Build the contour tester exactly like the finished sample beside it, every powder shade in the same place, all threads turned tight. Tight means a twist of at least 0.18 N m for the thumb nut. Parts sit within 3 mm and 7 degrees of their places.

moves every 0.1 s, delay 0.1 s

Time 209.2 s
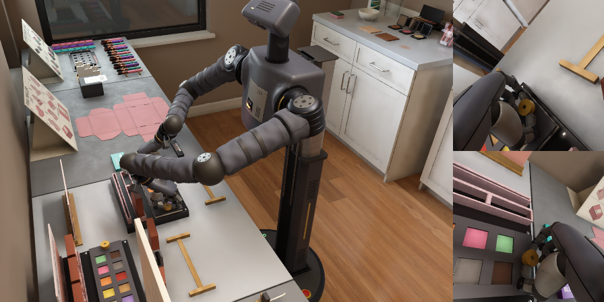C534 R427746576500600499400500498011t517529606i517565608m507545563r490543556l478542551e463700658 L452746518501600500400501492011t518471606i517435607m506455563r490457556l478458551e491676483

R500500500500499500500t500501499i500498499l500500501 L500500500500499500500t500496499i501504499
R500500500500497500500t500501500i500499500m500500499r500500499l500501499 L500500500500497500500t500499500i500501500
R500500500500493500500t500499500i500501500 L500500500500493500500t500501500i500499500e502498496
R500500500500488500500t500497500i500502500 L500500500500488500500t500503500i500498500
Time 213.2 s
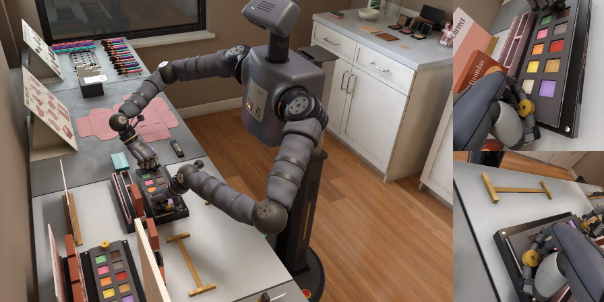C534 R426746575500600501582501443011t517529606i518565607m507543567r490540560l479540554e442674646 L452746516501600498586498448011t517472606i518436607m506456570r490460561l479461556e531692452

R500500501499537500500 L500500500501536499500m500500497l500500498e478465495
R500500501499536500500m500501498r500501498l500501498 L500500499500536499500m500500497r500499497l500500498
R500500501500537500500 L500500500500538499500
R500500501500538500500 L500500501501538500500m500500497r500499498l500499498
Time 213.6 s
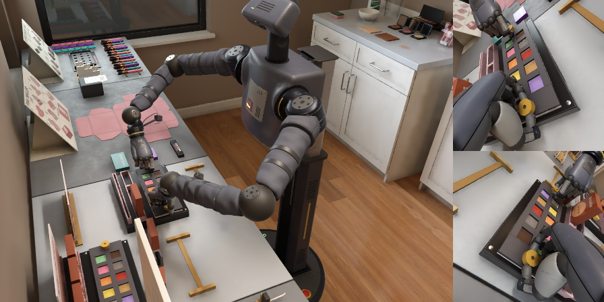C534 R426746575500600500538500407011t517529606i518565607m507544564r490541557l478541552e448673661 L452746517501600498544498410010t518471606i518435607m507456566r490459558l479460553e522677449

R500500501500536501500m500501499r500501499l500501499 L500500501501536500500
R500500501500533500500 L501500500500534499500
R500500500500532500500e509502511 L501500500500533499500m500499499r499499499l500499499
R501500500500532500500e513515510 L500500500500533500500
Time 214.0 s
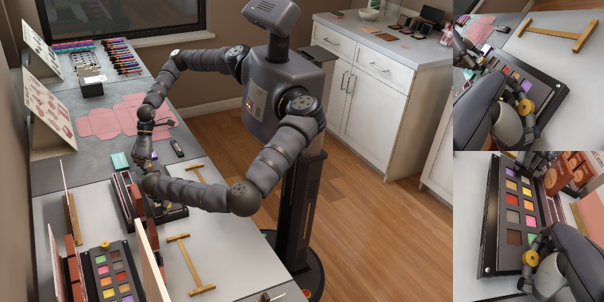C534 R426746576500600500486500401012t517529606i518565607m507545563r490542556l478542551e453669669 L452746517501600499492499400010t518471606i518435607m507456563r490459557l478459552e514680455

R501500500500534500500e515523508 L500500500500534500500
R500500500500536500500e516530503 L501500500500535500500
R500500500500540500500e516537497 L501500500500539500500
R500500500500547500500 L501500500499546499500
